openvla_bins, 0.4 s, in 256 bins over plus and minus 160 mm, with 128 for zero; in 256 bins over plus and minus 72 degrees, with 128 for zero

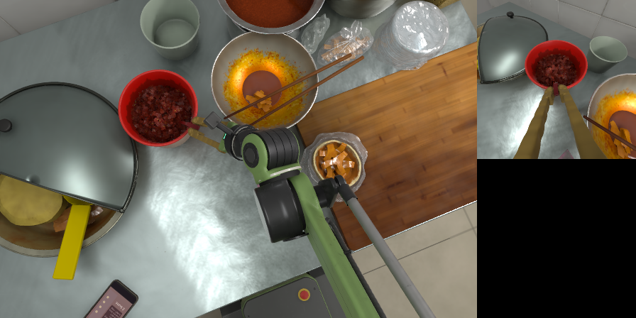R -92 -70 872, -57 -22 79, 36 -93 0, 8. Camera 1841, 1 -15 -99

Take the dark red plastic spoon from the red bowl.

128 126 117 145 130 110 0
